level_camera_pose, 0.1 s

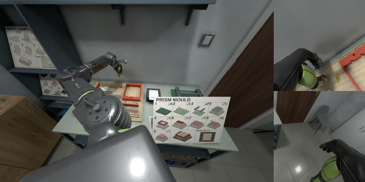R 438 218 -302, 0 100 0, 91 0 42, 96, tips 15 -12 123, 21 106 124, 4 106 125, -13 107 122, -28 104 102. L -156 457 713, -1 100 1, -11 1 -99, 23, tips 15 -28 124, 24 -66 126, 6 -66 125, -10 -40 66, -21 -39 60. Base. Head 66 43. Camera 1430, 0 68 73, 100 0 0
R609555174500600500591500542096t500500500i500500500m500500500r500500500l500500500 L461614428499600501489501401023t500500500i500500500m500500500r500500500l500500500 B500500500 E500500

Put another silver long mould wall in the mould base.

L449618431498600500489500401023i501500500
